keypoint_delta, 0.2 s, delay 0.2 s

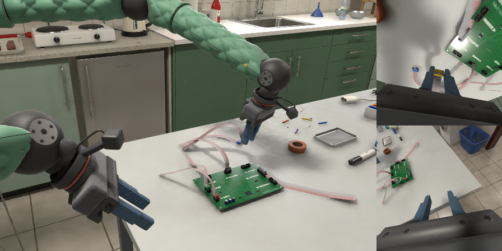R -71 368 434, 69 71 17, 23 0 -97, 41. L 182 457 867, -20 97 15, -67 -2 -75, 24. Camera 536, 0 43 90, 100 -1 0

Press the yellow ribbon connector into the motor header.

R500500500 L497526449498482574473480533
